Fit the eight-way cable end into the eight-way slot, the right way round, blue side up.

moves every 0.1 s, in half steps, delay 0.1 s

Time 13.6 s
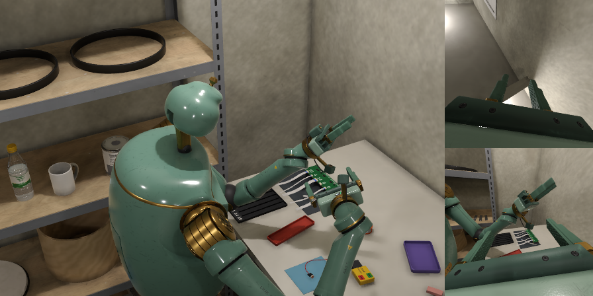C533 R565741574488507599595471514110e536780472 L588721611571432483536514592043e496803634

L522560504513474519500
L520556505515474519500e484508497
L519552507515474519500e488506503
L517550509515476519500e490506501
L515550509518476521500e490506503
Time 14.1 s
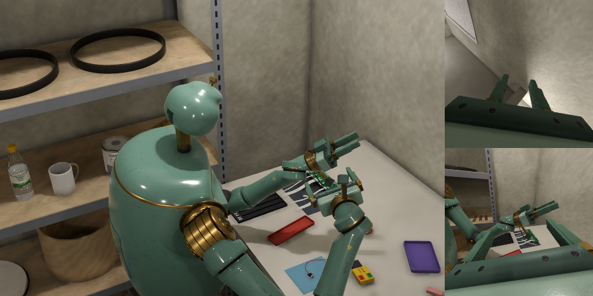C533 R565741574488507599595471514110e536780472 L594737613585448494510505599043e491806631

L511546509517478519500
L507534510515482515500
L507522508511488511500
L504510504504494506500
L500504500
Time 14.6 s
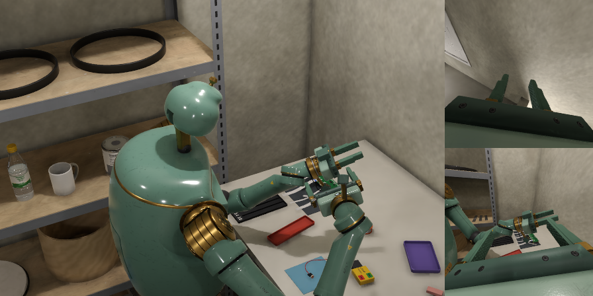C533 R565741574488507599595471514110e536780472 L597747615592460503493492599043e489807632

hold
L498498500500500500500
hold
L500500500500498502500
L500504504504492504500
L503510508509486507500
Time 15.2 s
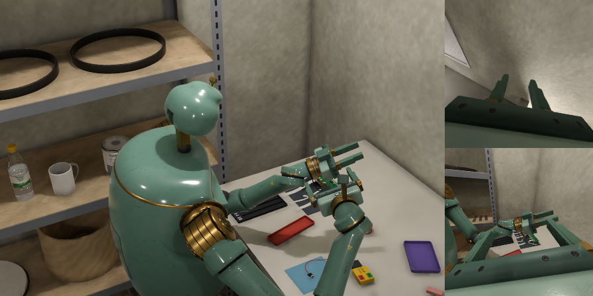C533 R565741574488507599595471514110e536780472 L597747615592461504492492599043e489807631

L503518512511480513500
L503522518515476515500
L504526522515474517500
L504528522516474521500
L504528524516476521500
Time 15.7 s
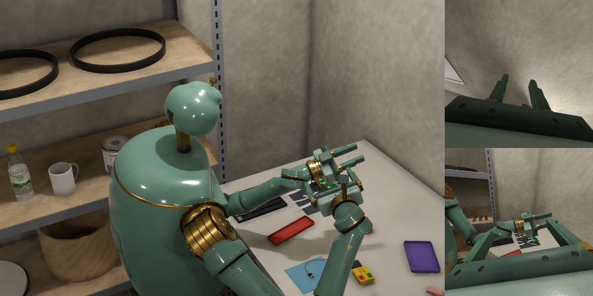C533 R565741574488507599595471514110e536780472 L598752619594471518475478594043e489807628

L504530526514476521500
L502532528514478523500
L500532526514480525500e506496494
L500534526514480525500
L500534528514480527500
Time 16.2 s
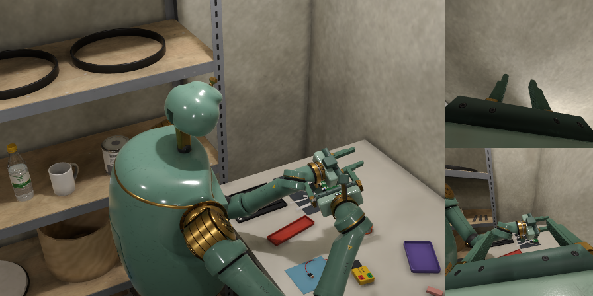C533 R565741574488507599595471514110e536780472 L599761626593488535463458583043e490807624

L500536528514482527500
L498538528512484529500e510496501
L496538530512484529500e513494511
L496536530512484529500e512494505
L494538529512486531500
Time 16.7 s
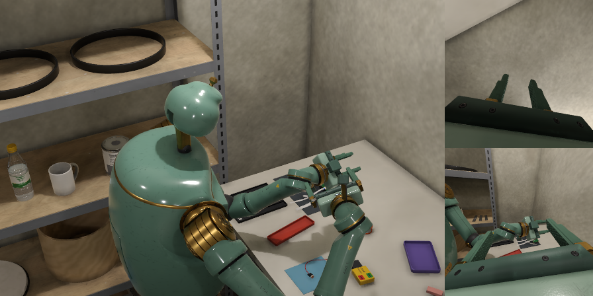C533 R565741574488507599595471514110e536780472 L599772634586507550464438570043e492805624

L492538527510488531500
L492540529510488531500
L492540529510488531500
L490540529508490533500
L490538527506492534500e512492505
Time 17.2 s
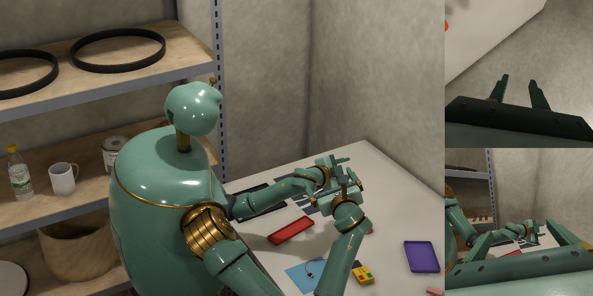C533 R565741574488507599595471514110e536780472 L597783642575525561478422559043e494804622

L488538527506492534500e513492515
L486538527506492534500e511492507
L486538527506494534500
L486538525504496534500
L484536527504496534500
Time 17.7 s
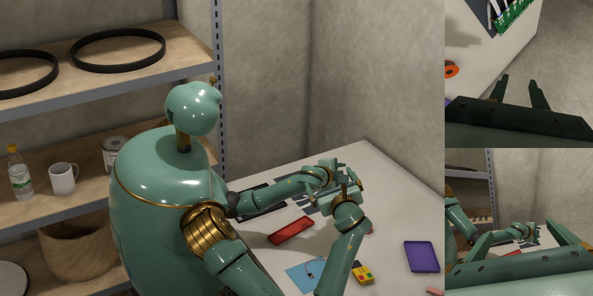C533 R565741574488507599595471514110e536780472 L593794650559543568501415552043e497802623

L482534525505496536500
L482532525503496536500
L480532526501498536500
L480532524500500534500e513492509
L480530524498500534500e515492519
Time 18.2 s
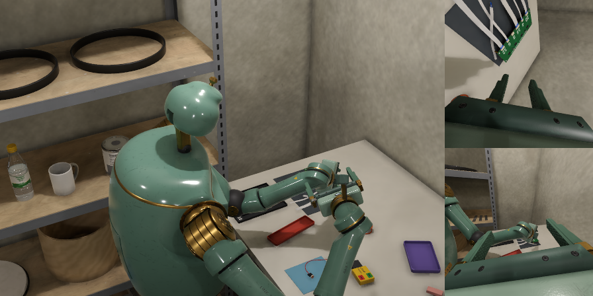C533 R565741574488507599595471514110e536780472 L588804657540558571529419550043e500800622

L478528526499500536500e517490513
L478526524496500534500e514488505
L477524520494502534500
L478522522494502534500
L478522522494504534500
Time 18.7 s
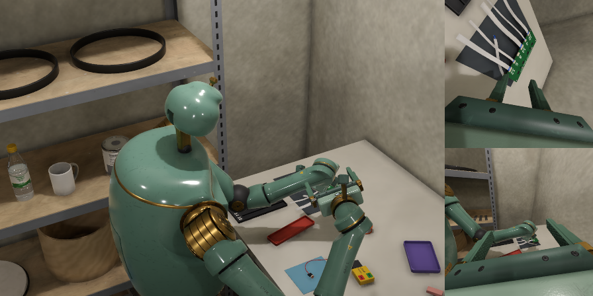C533 R565741574488507599595471514110e536780472 L582812664519570569554434552043e504797625

L477520520492504535500
L477516520490504533500
L477514520488504533500
L477512520488506531500
L477510518486508531500
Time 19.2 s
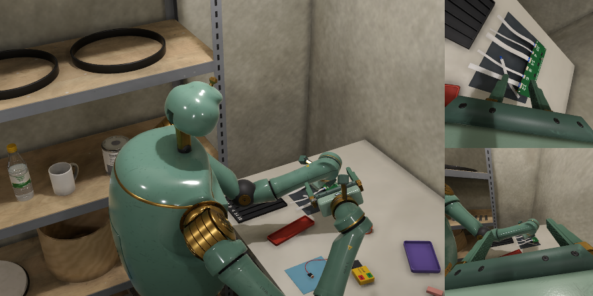C533 R565741574488507599595471514110e536780472 L576817670497578562574460554043e509792626

L477508516486508531500
L479506516486508529500
L481504513486506525500
L485500511487506521500
L490500507491506515500
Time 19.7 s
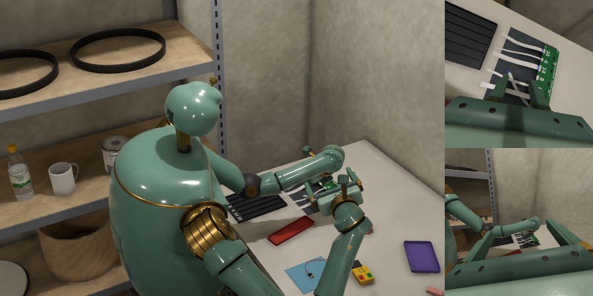C533 R565741574488507599595471514110e536780472 L570820674478583552585490551043e513787629

L492498505493504509500
L494498502496502504500
hold
hold
L494514504500498500497
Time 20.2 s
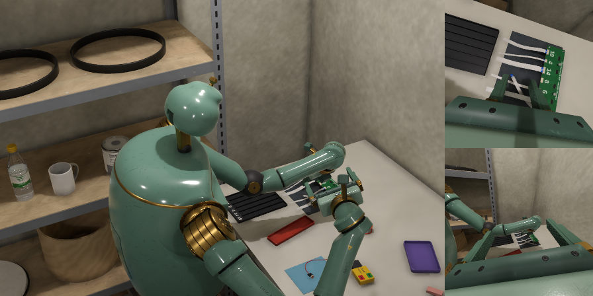C533 R565741574488507599595471514110e536780472 L569820675473584548587500548043e514786630

L488530507
L485540509500500500495
L485546509500500500493
L490542507
L492532505
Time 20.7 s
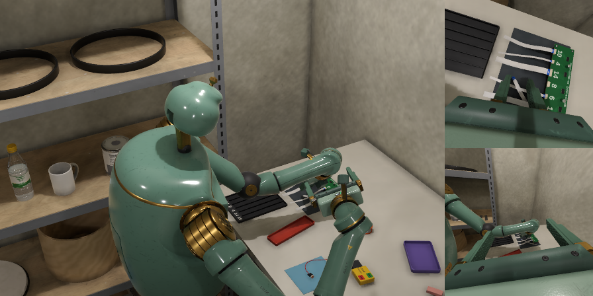C533 R565741574488507599595471514110e536780472 L566828677473584548587500549033e511789632

L496520500
L498510500
L500504500
hold
hold
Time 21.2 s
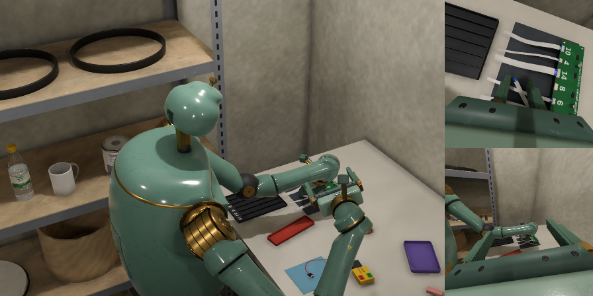C533 R565741574488507599595471514110e536780472 L565834677473584548587500549033e510791633

hold
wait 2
L500506500500502498489
L502512500
L502510500
L502506500
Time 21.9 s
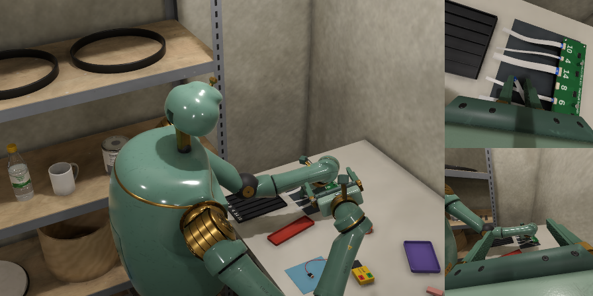C533 R565741574488507599595471514110e536780472 L565836677474584548587500549022e510791634

L500506500
L498504500
L498504500
hold
hold
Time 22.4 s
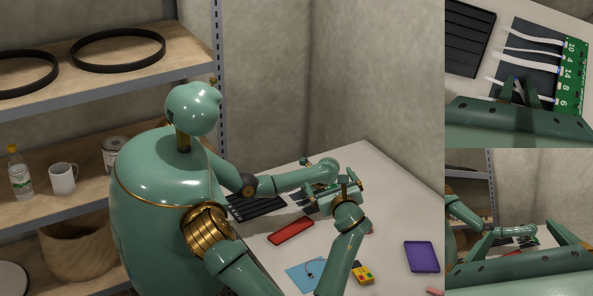C533 R565741574488507599595471514110e536780472 L566837677474584548587500549022e510791634

hold
hold
L500500500500500500478
hold
hold
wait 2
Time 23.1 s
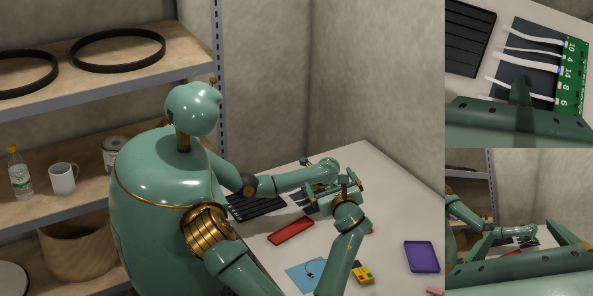C533 R565741574488507599595471514110e536780472 L566837677474584548587500549000e510791634

hold
L498498500
L498492502
L498486504
L494482506
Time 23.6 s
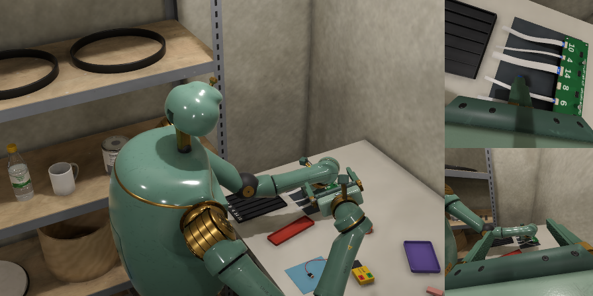C533 R565741574488507599595471514110e536780472 L566836678474584548587500549000e510791634

L495482508
L497488508
L496492506
hold
hold
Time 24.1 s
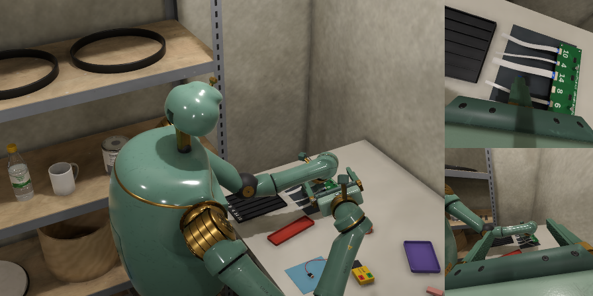C533 R565741574488507599595471514110e536780472 L565833679474584548587500549000e509792634

hold
L494496504496506498500
L487494511492514497500
L479490518490520495500
L477488520488524495500
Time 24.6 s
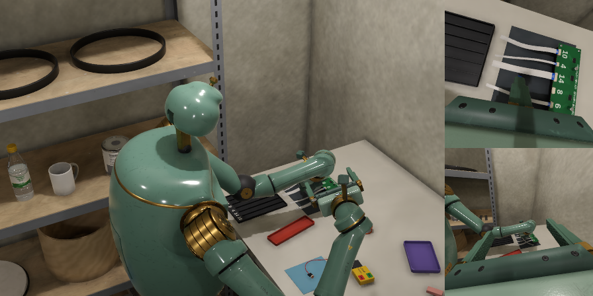C533 R565741574488507599595471514110e536780472 L563832681477586546590500544000e507794634

L474486522488528497500e463530519
L474484522486532497500
L473484520484532497500
L475484516484532497500
L479484512486532499500
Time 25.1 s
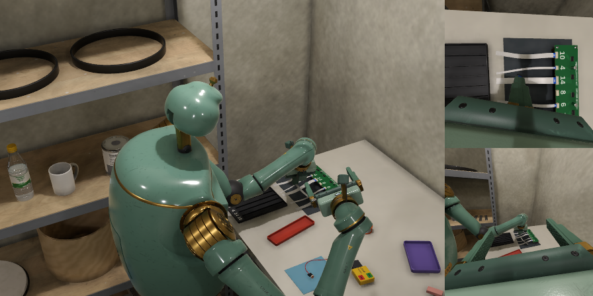C533 R565741574488507599595471514110e536780472 L556828686494592539599500517000e497802638

L483484511488532501500
L484486507488532501500
L488486505488534501500
L492486503490534503500
L494488498492534503500
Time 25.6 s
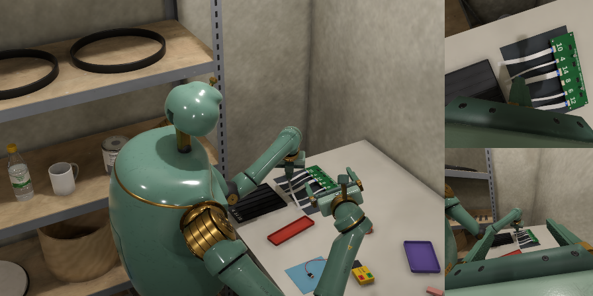C533 R565741574488507599595471514110e536780472 L552824689505596527599499485000e494804640

L498490496494536502500
L502492496496536500500
L508494493498534500500
L509496491500534500500
L511496489502536498500
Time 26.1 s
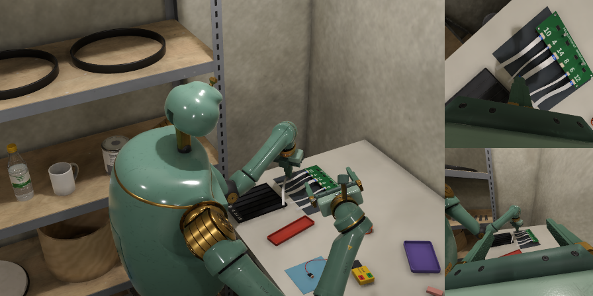C533 R565741574488507599595471514110e536780472 L552821688511597520588499452000e494804642

L515498489504536496500
L517502491506536496500
L520504493506534494500
L522504492507532489500
L522506492507532487500
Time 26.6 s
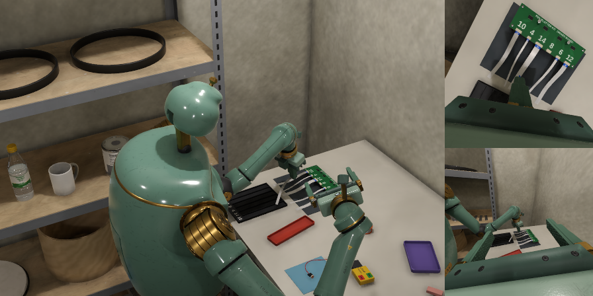C533 R565741574488507599595471514110e536780472 L557821685521596518566500425000e489805649

L520508495509530483500
L520508497511526479500
L520510497512520475500
L522510496514514471500
L522510496516506467500
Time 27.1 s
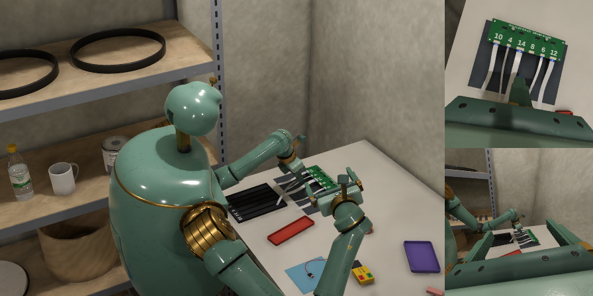C533 R565741574488507599595471514110e536780472 L562824684538590519546500411000e477807659

L522510498516502465500
L524510500514500465500e452512497
L524512502514498465500
L522510502514500469500
L522510502512500475500
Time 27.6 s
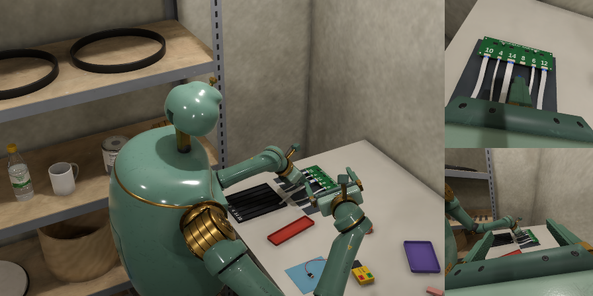C533 R565741574488507599595471514110e536780472 L569827683566569530542500409000e464810660

L525510506507500483500
L527510508503500490500
L521506509
L510502503
hold
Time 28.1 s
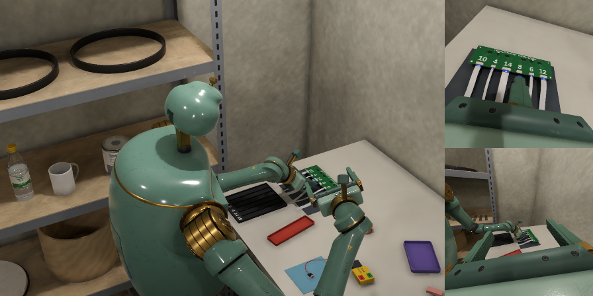C533 R565741574488507599595471514110e536780472 L576830685574558534542500409000e464810660

L500498500
hold
hold
hold
hold
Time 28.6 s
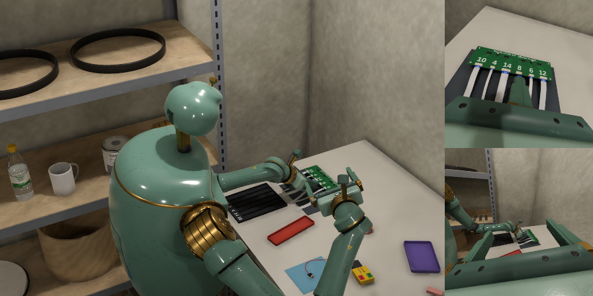C533 R565741574488507599595471514110e536780472 L577830685574557534542500409000e464810660

hold
L506500504
L511500507500498500500
L511504507
L506508506
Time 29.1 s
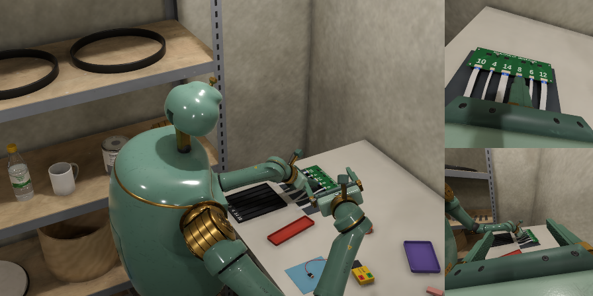C533 R565741574488507599595471514110e536780472 L578830686574557535542500409000e466809661

L502506502
L500504500
hold
hold
hold
